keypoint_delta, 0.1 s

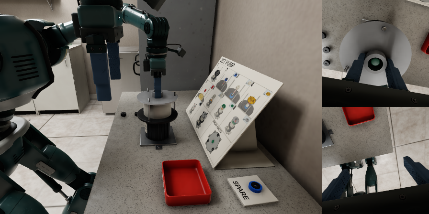R -91 100 345, 0 100 1, 7 1 -100, 110. L -11 224 648, 1 100 0, 8 0 -100, 41. Base. Camera 404, 0 40 92, 100 0 0

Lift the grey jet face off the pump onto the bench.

R500500500500500500500500500 L500491500500501505500501495 B500500500
